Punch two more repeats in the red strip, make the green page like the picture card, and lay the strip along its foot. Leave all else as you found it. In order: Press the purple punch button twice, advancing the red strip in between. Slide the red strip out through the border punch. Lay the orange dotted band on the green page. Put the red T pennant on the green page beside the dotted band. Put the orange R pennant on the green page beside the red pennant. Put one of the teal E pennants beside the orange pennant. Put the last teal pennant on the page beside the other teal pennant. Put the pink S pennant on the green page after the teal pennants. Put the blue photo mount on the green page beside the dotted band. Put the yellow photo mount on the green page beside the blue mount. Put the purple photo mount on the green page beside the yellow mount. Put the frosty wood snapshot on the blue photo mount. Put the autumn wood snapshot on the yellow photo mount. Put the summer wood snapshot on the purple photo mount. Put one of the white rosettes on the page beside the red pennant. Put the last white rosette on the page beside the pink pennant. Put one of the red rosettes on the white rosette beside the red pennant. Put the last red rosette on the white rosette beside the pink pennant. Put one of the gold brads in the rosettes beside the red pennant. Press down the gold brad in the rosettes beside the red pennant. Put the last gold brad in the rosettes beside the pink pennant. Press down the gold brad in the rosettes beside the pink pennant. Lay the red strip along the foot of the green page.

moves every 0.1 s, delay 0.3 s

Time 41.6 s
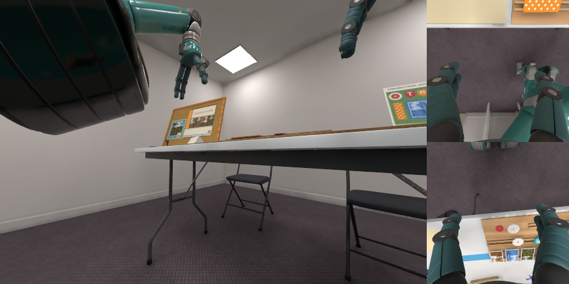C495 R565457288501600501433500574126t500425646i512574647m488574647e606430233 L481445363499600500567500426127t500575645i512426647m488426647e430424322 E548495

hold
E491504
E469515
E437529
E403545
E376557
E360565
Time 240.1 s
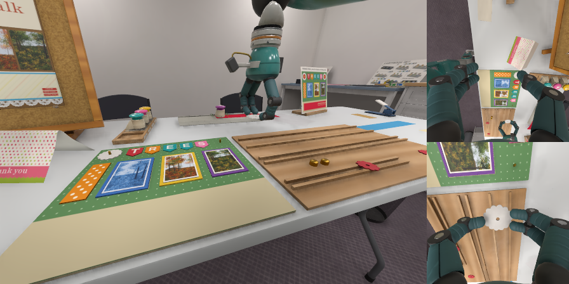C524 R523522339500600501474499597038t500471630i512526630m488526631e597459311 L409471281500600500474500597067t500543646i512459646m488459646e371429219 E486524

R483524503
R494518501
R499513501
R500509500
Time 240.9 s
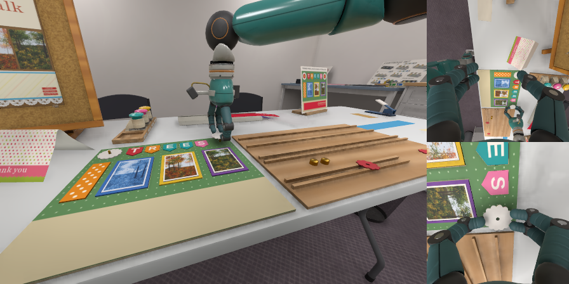C524 R504536342500600501474499597038t500471630i512526630m488526631e575468319 L409471281500600500474500597067t500543646i512459646m488459646e371429220 E486524

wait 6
R500501501501500500500
R500502501
R500503500
R500504500
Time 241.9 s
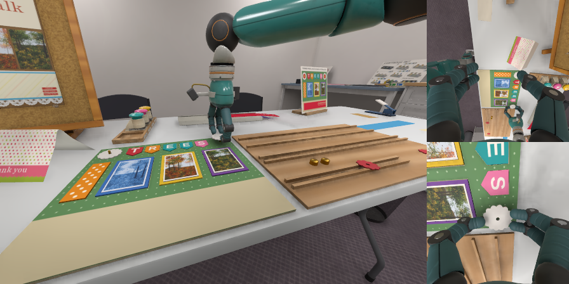C524 R505536343499600502474498597038t500471630i512526630m488526631e576469319 L409471281500600500474500597067t500543646i512459646m488459646e371429220 E486524

R500505500
R500506500
R500506500
R500504500
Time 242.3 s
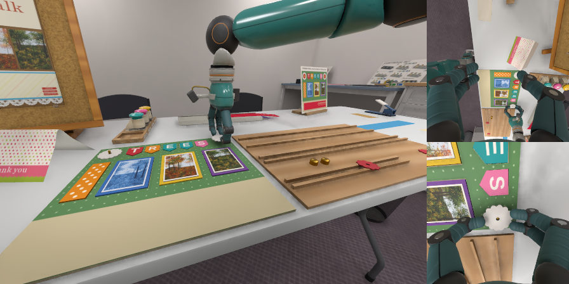C524 R505538343499600502474498597038t500471630i512526630m488526631e576469319 L409471281500600500474500597067t500543646i512459646m488459646e371429220 E486524

hold
hold
Rt500502500m500498499
Rt500501500m500499500
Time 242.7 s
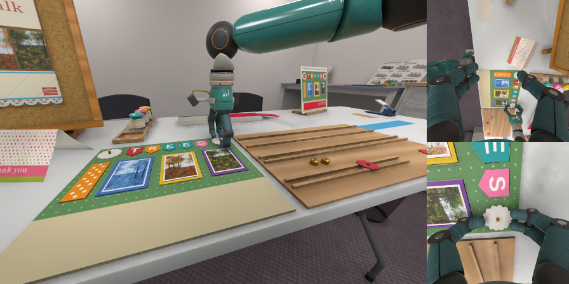C524 R505540343499600502474498597038t500471630i512526630m488526631e575470319 L409471281500600500474500597067t500543646i512459646m488459646e371429220 E486524

Rt500499500i500501500m500501500
Rt500497500i500503500m500503500
hold
Rt500499500m500503500
hold
